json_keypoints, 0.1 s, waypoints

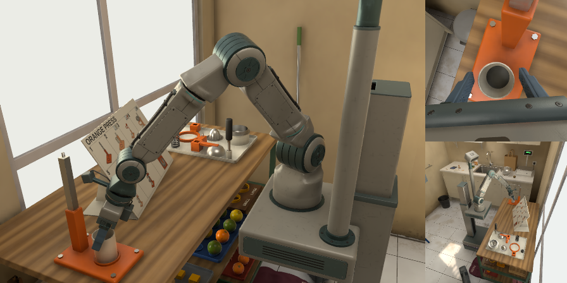R 483 390 88, 39 18 -90, 37 -93 -2, 76. Base. Camera -108 1010 702, 37 -84 -40, -92 -40 -1
{"arm": {"points": [435.4, 368.3, 196.4, 464.8, 433.9, 89.0, 500.4, 345.2, 87.2]}, "base": [0.0, 0.0, 0.000]}

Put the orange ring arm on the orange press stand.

{"arm": {"points": [432.4, 367.0, 238.9, 463.2, 431.6, 131.3, 499.0, 343.0, 130.8]}, "base": [-0.2, 0.0, 0.000]}
